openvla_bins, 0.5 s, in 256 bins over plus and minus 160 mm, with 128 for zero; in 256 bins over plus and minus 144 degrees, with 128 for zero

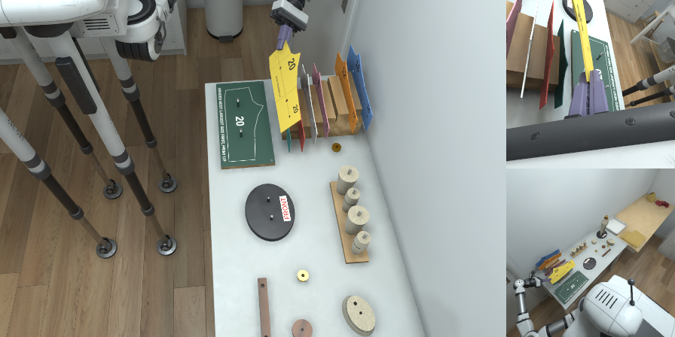R 85 -361 1188, -25 97 -7, -75 -24 -61, 1. Base. Camera 1010, 1 -52 -85

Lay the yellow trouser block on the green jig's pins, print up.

52 163 166 127 104 141 1 128 128 128
